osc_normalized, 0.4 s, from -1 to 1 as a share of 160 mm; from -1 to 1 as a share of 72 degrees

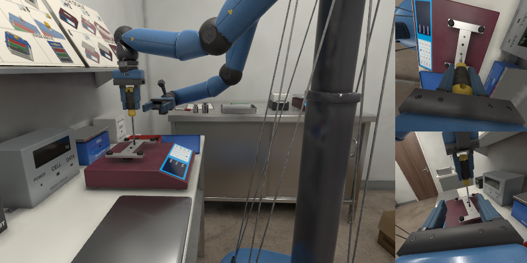R 472 -252 211, 41 91 -6, 91 -41 1, 70. L 548 -136 241, 0 0 -100, 97 -25 0, 31. Base. Camera 463 740 363, -16 -96 -25, -99 17 -1

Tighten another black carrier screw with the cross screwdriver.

[0.000, 0.000, 0.000, 0.000, 0.000, 0.000, -0.48, 0.005, 0.004, 0.031, 0.000, 0.002, 0.413, 1.00, 0.000, 0.000, 0.000]
